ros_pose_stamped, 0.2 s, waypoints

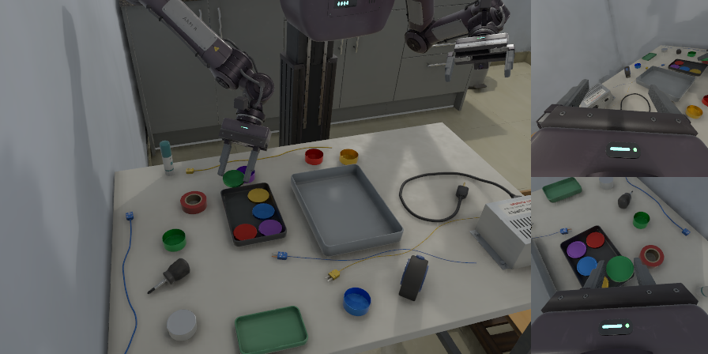R 357 -423 80, 54 -51 -68, -62 -78 9, 51. L 443 140 266, 69 -69 -22, -72 -62 -29, 110. Base. Camera 1104 -640 686, -73 29 -62, 37 93 -1
right_pose: {position: {x: 0.3568, y: -0.4226, z: 0.0803}, orientation: {x: 0.870, y: -0.284, z: 0.365, w: 0.171}}
right_gripper: {position: 0.0512}
left_pose: {position: {x: 0.4432, y: 0.1399, z: 0.2657}, orientation: {x: 0.666, y: -0.407, z: 0.606, w: 0.150}}
left_gripper: {position: 0.1100}
base: {forward: 0.0000, left: 0.0000, turn_left: 0.000}

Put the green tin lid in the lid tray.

right_pose: {position: {x: 0.3564, y: -0.4175, z: 0.0666}, orientation: {x: 0.870, y: -0.285, z: 0.362, w: 0.173}}
right_gripper: {position: 0.0463}
left_pose: {position: {x: 0.4433, y: 0.1397, z: 0.2656}, orientation: {x: 0.666, y: -0.408, z: 0.606, w: 0.150}}
